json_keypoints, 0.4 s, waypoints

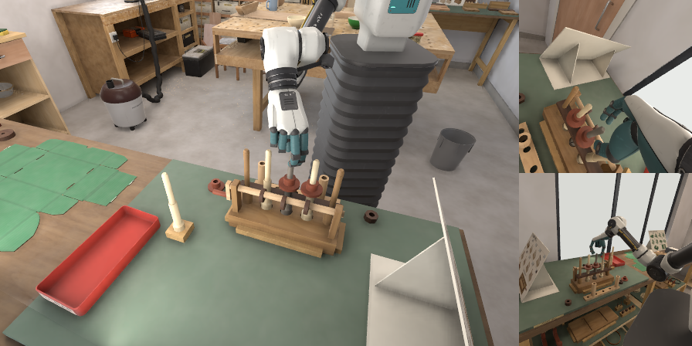R 541 -361 246, 0 0 -100, 98 19 0, 37, tips 15 21 124, 24 73 125, 7 73 125, -10 40 66, -21 39 59. Base. Camera 1037 -431 607, -76 0 -65, -1 100 1
{"arm": {"points": [540.8, -360.9, 365.7, 512.6, -366.3, 245.7, 569.0, -355.5, 245.7], "thumb": [15.1, 20.7, 124.0], "index": [23.7, 73.0, 125.1], "middle": [6.6, 73.2, 125.5], "ring": [-9.7, 40.1, 66.0], "little": [-21.5, 39.4, 59.4]}, "base": [0.0, 0.0, 0.000]}

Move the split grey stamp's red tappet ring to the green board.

{"arm": {"points": [540.7, -360.4, 303.3, 511.9, -365.9, 183.4, 568.7, -354.8, 183.2], "thumb": [15.2, 20.2, 124.0], "index": [23.8, 73.4, 125.1], "middle": [6.6, 73.1, 125.4], "ring": [-9.8, 40.1, 65.7], "little": [-20.9, 39.5, 58.9]}}
